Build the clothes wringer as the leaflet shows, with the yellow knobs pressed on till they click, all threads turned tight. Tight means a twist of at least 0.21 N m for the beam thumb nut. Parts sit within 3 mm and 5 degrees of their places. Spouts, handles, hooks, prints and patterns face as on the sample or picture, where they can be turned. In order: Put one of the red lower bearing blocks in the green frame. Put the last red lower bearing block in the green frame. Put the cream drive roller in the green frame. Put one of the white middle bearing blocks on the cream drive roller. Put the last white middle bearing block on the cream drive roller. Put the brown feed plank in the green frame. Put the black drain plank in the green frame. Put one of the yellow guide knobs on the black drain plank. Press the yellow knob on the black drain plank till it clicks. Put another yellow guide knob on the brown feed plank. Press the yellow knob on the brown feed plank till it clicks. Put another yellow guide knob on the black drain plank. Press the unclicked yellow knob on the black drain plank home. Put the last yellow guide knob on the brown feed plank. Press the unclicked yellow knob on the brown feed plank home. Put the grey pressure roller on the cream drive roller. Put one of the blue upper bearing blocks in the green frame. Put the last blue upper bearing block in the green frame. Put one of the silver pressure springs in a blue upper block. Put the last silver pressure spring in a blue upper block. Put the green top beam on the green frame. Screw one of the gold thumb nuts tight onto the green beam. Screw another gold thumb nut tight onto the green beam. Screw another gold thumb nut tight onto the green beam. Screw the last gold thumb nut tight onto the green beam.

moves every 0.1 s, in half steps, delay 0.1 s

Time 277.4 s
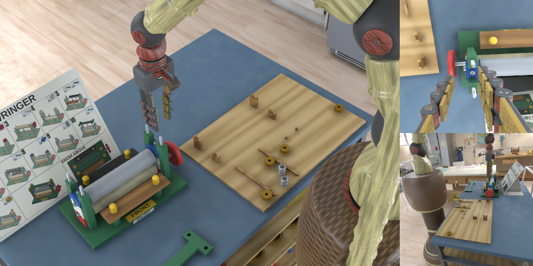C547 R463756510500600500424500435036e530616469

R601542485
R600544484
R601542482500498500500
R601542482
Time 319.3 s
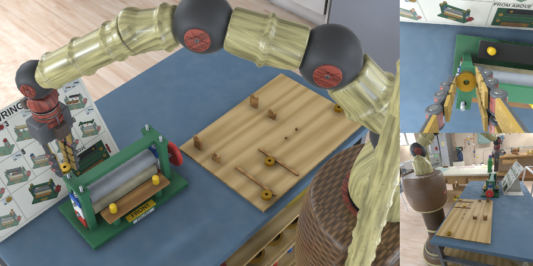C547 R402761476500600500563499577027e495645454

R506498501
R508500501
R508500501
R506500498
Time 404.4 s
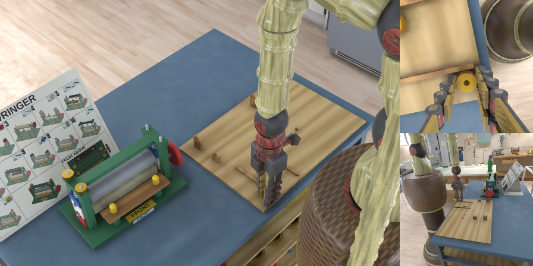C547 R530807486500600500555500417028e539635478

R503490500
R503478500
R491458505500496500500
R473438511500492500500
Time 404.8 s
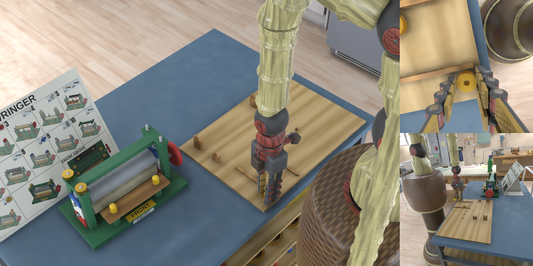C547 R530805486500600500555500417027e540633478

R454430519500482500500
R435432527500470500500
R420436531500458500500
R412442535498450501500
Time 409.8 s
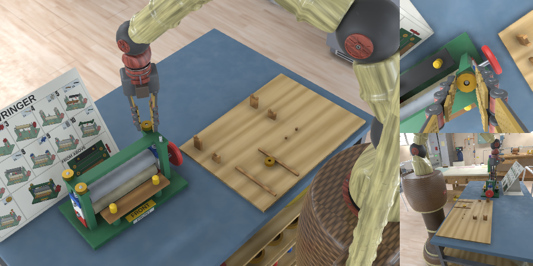C547 R450767517500600500600500499027e519630475

R504498499499618498500
R504498499499618498500
R506498498499616498500
R506498498499616498500
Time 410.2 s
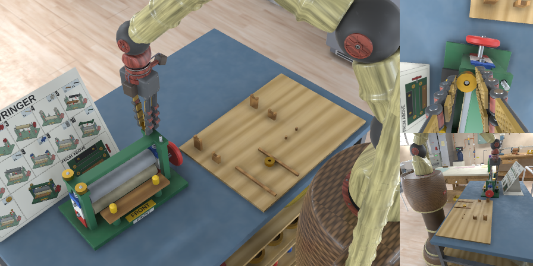C547 R450767517499600499564500423027e520630475

R506498498499618498500
R506498498499618498500
R506498498499618498500
R505498496499616498500
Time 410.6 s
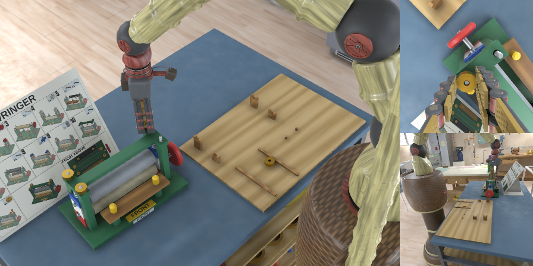C547 R450767518499600500494500400027e520630475

R505498496499616498500
R505498496499618498500
R505498496499618498500
R503498495499618498500
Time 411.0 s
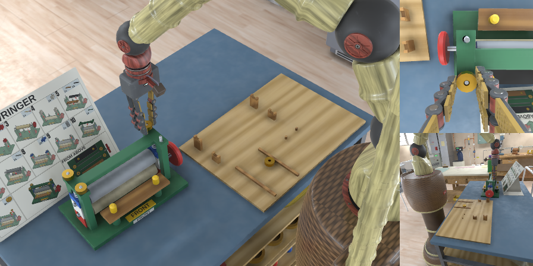C547 R450767518500600500414500448027e519630475

R503498495499616498500
R503498495499616498500
R503498495499618498500
R503498495500618500500
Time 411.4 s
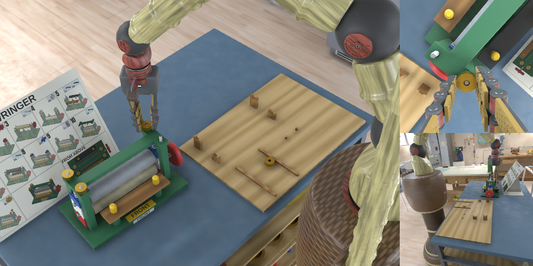C547 R451767518500600500402500521027e519630475

R502498496500618500500
R502498496499616498500
R502498496498616501500
R502498496498618501500
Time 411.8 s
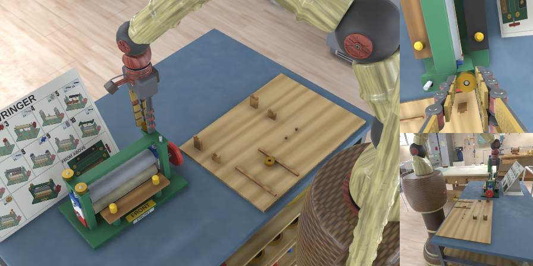C547 R451767518500600500452500588027e519630475

R500498497500618500500
R500498497499610498500
R502496499498570501500
Re497516503
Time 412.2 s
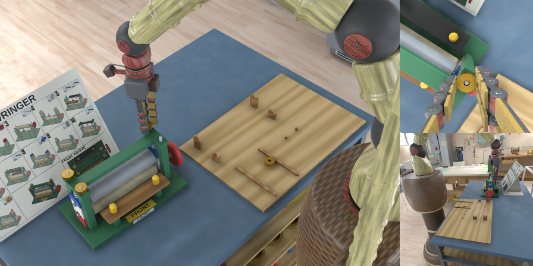C547 R451767517500600500530500595027e519630475

R502496499
R502496499500500500500
hold
hold
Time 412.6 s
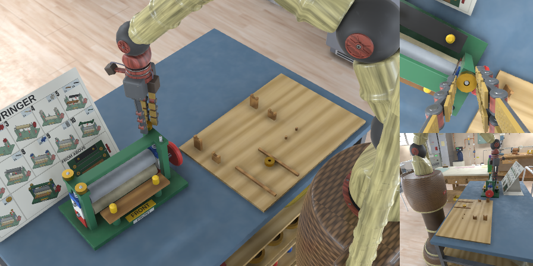C547 R451767517500600500535500594027e519630475

R502498499498498501510
R502498499498496501508
R502498499500488500500
R502496499500474500500
R502496499498436501500
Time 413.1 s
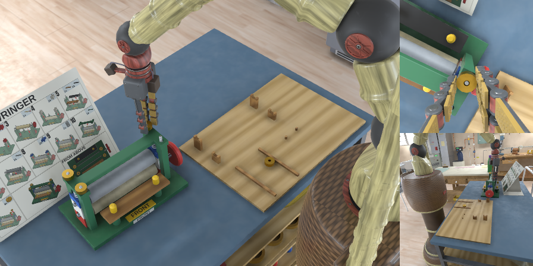C547 R450767517500600500529500596031e519630475

R504494499498400501500
R506494501498384501500
R506494501500380503500
R503496500500380503500
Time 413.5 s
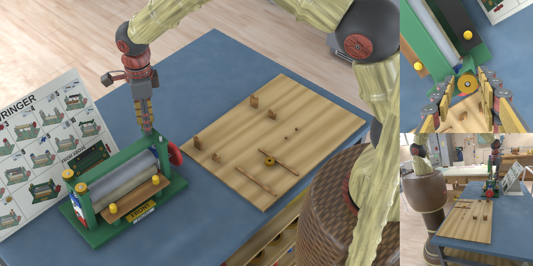C547 R450767517500600499469501595035e519630475

R503496500500380500500
R503496500500380500500
R503496500498380501500
R504496499498380501500
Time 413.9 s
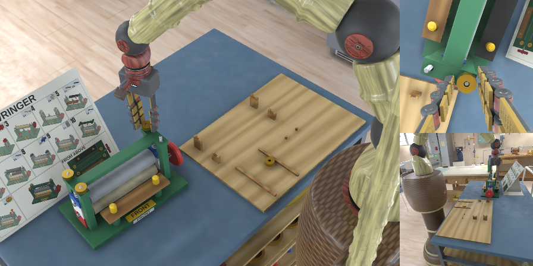C547 R450767517500600500407500536035e519630475

R504496499500380503500
R504496499501380502500
R503496500500380500500
R503496500500380500500
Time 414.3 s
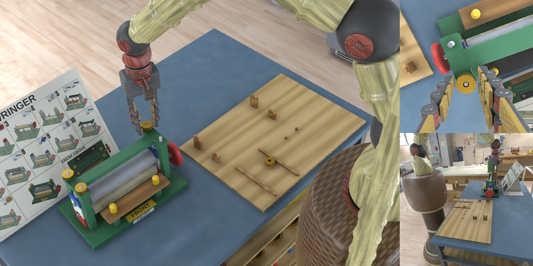C547 R450767517500600499413500451035e520630475

R503498500498380501500
R503498500498380501500
R503496500500380503500
R504494499500380503500
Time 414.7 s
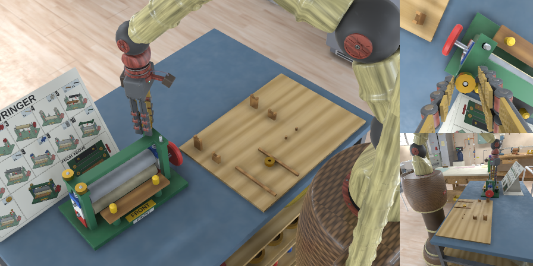C547 R450767517500600499483499402035e519630475

R504496499501380502500
R504498499500380500500
R503498500500380500500
R503496500500380503500
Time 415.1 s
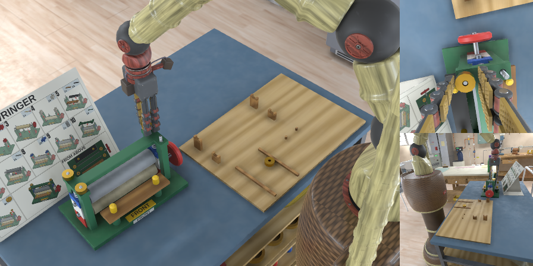C547 R451767517500600499565499424035e519630475

R503496500500380503500
R504494499500380500500
R504496499500380500500
R502496499500380503500
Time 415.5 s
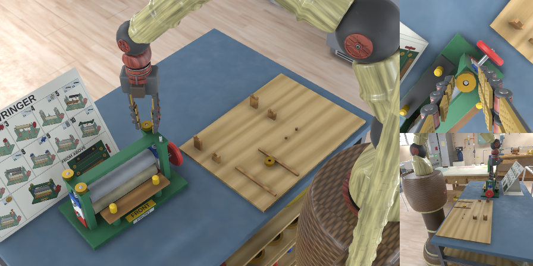C547 R451767517500600499600500503035e519630475

R502498499500388503500
R503496500500430500500
R504496499500474500500
R503496500
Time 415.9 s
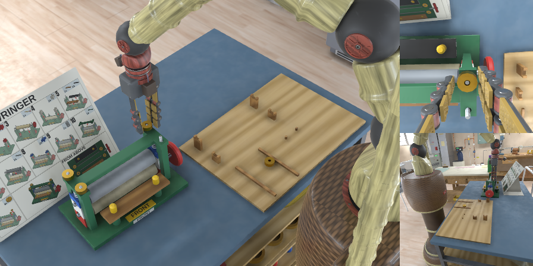C547 R450767517500600500572500569035e519630475

hold
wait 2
R504496499500502500483
R504496499500504500500
R503496500500512500500
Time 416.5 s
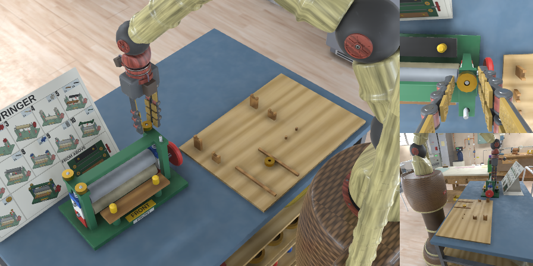C547 R450767517500600499571500570035e519630475

R503496500500526500500
R503496500500562500500
R503496497500598500500
R503496497500616500500
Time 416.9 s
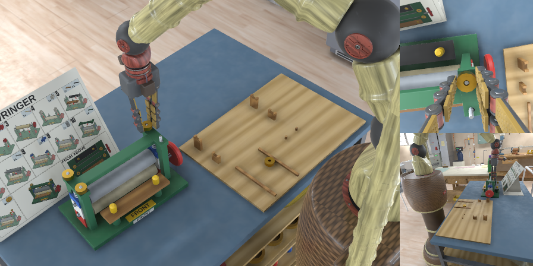C547 R450767517500600499586500551028e519630475

R504496499500620500500
R504496499500620497500
R504496499500620497500
R504496499499620498500
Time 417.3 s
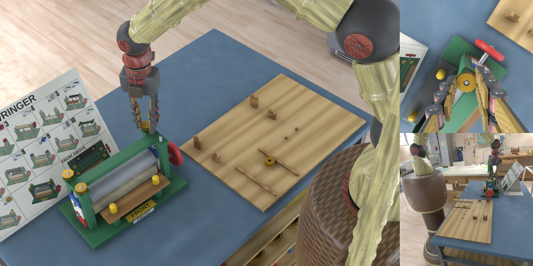C547 R450767517500600500595500468027e519630475

R504496499499620498500
R506496498499620498500
R506496498499620498500
R505496496499620498500
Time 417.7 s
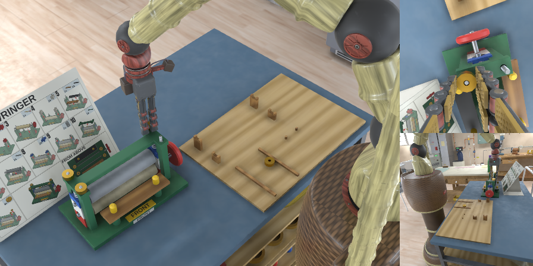C547 R450767517500600500536500407027e519630475

R505496496499620498500
R505496496499620498500
R505496496499620498500
R505496496499620498500
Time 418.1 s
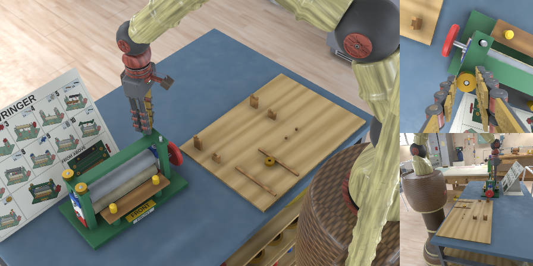C547 R450767518500600500441500419027e519630475

R505496496499620498500
R505496496499620498500
R503496495499620498500
R503496495499620498500
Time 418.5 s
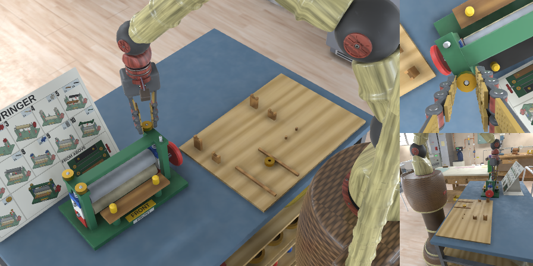C547 R450767518500600500401500483027e519630475

R502496496499620498500
R502496496499620498500
R502496496499620498500
R502496496499620498500
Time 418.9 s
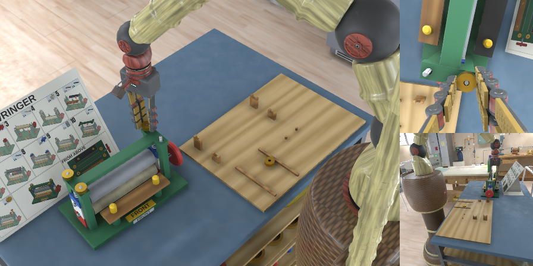C547 R451767518500600500424500565027e519630475

R502496496499620498500
R502496496499620498500
R503496497498612501500
R503496497498570501500
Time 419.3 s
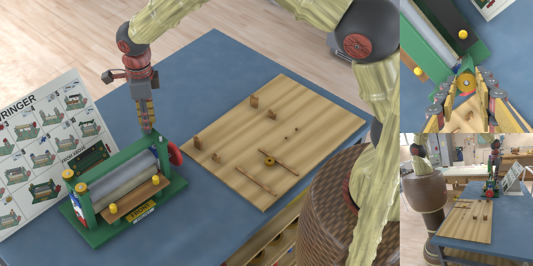C547 R451767517500600500513500599027e519630475

R502496499500526500500
hold
hold
R502496499498498501510
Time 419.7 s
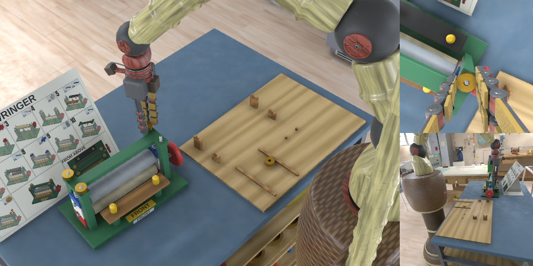C547 R450767517500600500533500594027e519630475

R502496499498496501508
R502496499500488500500
R502496499500472500500
R504496499498436501500
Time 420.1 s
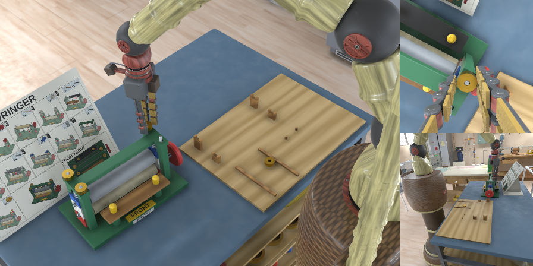C547 R450767517500600500530500595033e519630475

R504496499498402501500
R504496502498384501500
R503496500500380500500
R503496500500380500500
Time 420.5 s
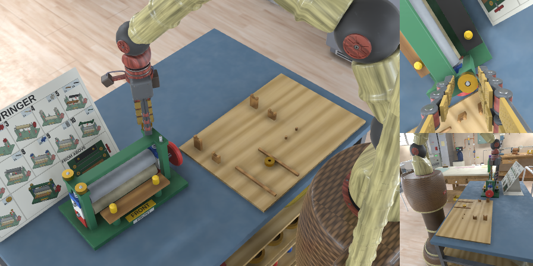C547 R450767517500600499468501595035e519630475

R504496499498380501500
R504496499498380501500
R504496499500380503500
R503496500500380503500
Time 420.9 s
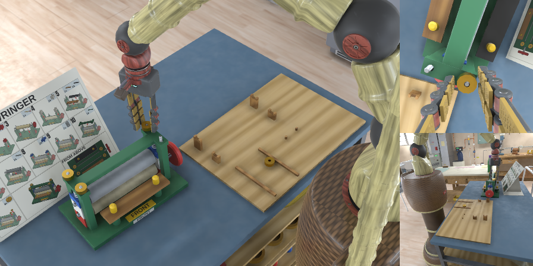C547 R450767517500600499406501535035e519630475

R503498500500382500500
R503498500500382500500
R503496500498380501500
R503496500498380501500
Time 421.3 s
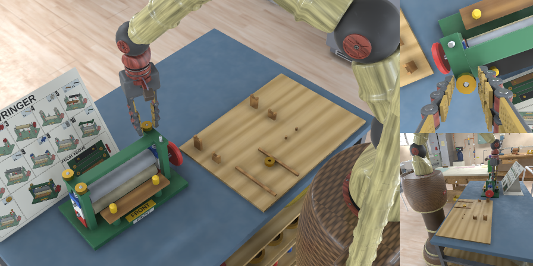C547 R450767517500600499419500441035e519630475

R504496499500380503500
R504496499501380502500
R503496500501380502500
R503496500500380500500
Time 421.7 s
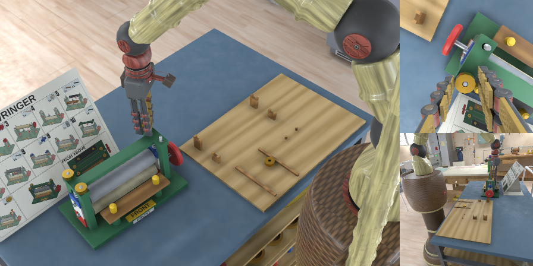C547 R450767517500600499483499401035e519630475

R503496500498380501500
R503496500498380501500
R504498499501380502500
R504496499501380502500
